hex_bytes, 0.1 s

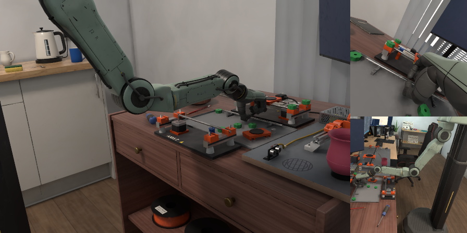R 277 396 1205, 16 95 27, 78 -29 56, 0, tips 22 42 129, 25 70 130, 8 52 90, -13 49 79. Base. Camera 412, -2 30 96, 100 6 0

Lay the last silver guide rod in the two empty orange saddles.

7FB7F8825800800800FFF800800800800800800800800800800800800800800800
